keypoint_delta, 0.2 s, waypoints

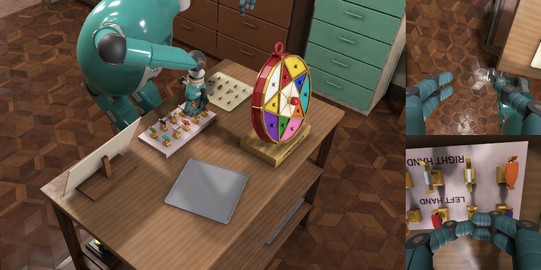R -10 1027 1212, 0 100 0, 64 0 77, 0, tips 0 -8 130, 12 6 131, -12 5 131. L 211 879 1766, 0 100 -1, -48 -1 -88, 60, tips 0 39 145, 12 -38 146, -12 -38 146. Base. Camera 1090, 1 68 73, 100 -2 0

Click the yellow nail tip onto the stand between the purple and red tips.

R500508500t500501499i500498499m500498499 L500500500499501496503501504t500501500i500500500m500499500
